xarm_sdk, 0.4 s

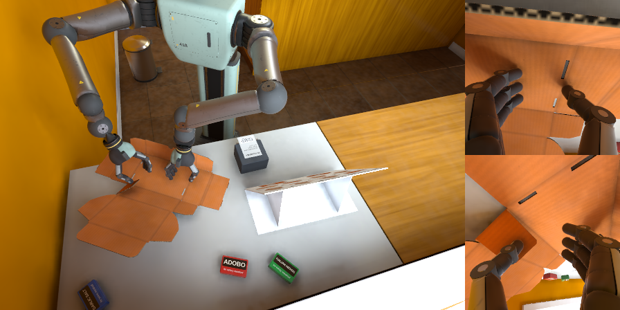R 621 -62 843, 14 43 -89, -91 42 6, 59, tips 0 -39 145, 23 38 146, 0 38 146, -23 37 146. L 554 91 804, 26 -6 -97, -3 100 -7, 60, tips 0 39 145, 23 -38 146, 0 -38 146, -23 -38 147. Base. Camera 987 420 1713, -55 -15 -82, -32 95 4
right.set_servo_cartesian([620.9, -61.7, 842.9, 176.0, 26.4, -116.6])
right.set_gripper_position(398)
right.move_thumb(0.0, -39.0, 145.3)
right.move_index(23.0, 37.7, 146.1)
right.move_middle(0.0, 37.8, 146.3)
right.move_ring(-23.0, 37.5, 146.2)
left.set_servo_cartesian([553.6, 91.0, 803.7, -175.9, 14.6, -177.3])
left.set_gripper_position(402)
left.move_thumb(0.0, 39.2, 144.7)
left.move_index(23.0, -38.3, 146.1)
left.move_middle(0.0, -38.3, 146.3)
left.move_ring(-23.0, -37.8, 146.5)
base.move(0.0, 0.0, 0.0)

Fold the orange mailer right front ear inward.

right.set_servo_cartesian([571.2, -125.2, 886.1, 175.5, 17.2, -105.0])
right.set_gripper_position(404)
right.move_thumb(0.0, -40.0, 144.4)
right.move_index(23.0, 37.7, 146.0)
right.move_middle(0.0, 38.1, 146.3)
right.move_ring(-23.0, 37.8, 146.2)
left.set_servo_cartesian([552.7, 91.8, 790.1, -177.1, 15.0, -177.5])
left.set_gripper_position(439)
left.move_thumb(0.0, 44.1, 145.1)
left.move_index(23.0, -48.7, 148.2)
left.move_middle(0.0, -39.1, 146.8)
left.move_ring(-23.0, -37.5, 146.5)
